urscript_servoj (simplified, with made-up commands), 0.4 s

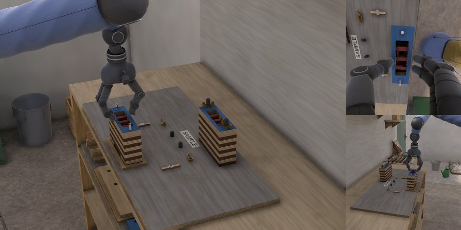R joints 113 35 -114 126 -70 9 0, 606 -126 177, 0 1 -100, -100 1 0, 46, tips 0 -36 176, 15 33 178, -15 33 178. Torso joints 737. Base. Camera 200 -1721 1025, 30 83 -47, 93 -36 -3
servoj([1.9801, 0.6028, -1.9882, 2.2049, -1.2261, 0.1577, 0.0026])
rq_move(178)
set_thumb([0.000, -0.036, 0.176])
set_index([0.015, 0.033, 0.178])
set_middle([-0.015, 0.033, 0.178])
set_torso([0.737])
set_base([0.000, 0.000, 0.0000])

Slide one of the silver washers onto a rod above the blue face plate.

servoj([2.0006, 0.6041, -1.9838, 2.2049, -1.2307, 0.1828, 0.0022])
rq_move(181)
set_thumb([0.000, -0.034, 0.176])
set_torso([0.738])
set_base([0.000, 0.000, 0.0001])
